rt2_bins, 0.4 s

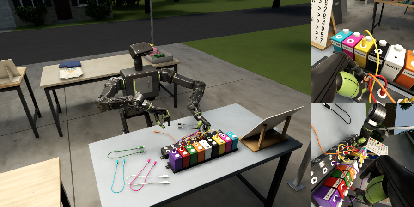R 648 -52 215, 68 14 -72, -20 98 0, 13, tips 15 27 124, 15 67 125, 6 43 74, -10 40 66, -22 39 59. L 675 197 70, 45 -43 -78, -70 -71 0, 2, tips 18 -34 124, 16 -56 126, 7 -45 63, -10 -43 56, -22 -42 51. Base. Camera 1576 -479 935, -81 32 -49, 39 92 -4

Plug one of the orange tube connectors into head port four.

0 128 128 128 128 128 128 221 128 128 128 128 128 128 128 128 128 128 128 128 128 128 128 129 128 122 128 128 128 255 129 117 122 131 140 120 128 128 129 128 128 128 128 128 128 128 128 128
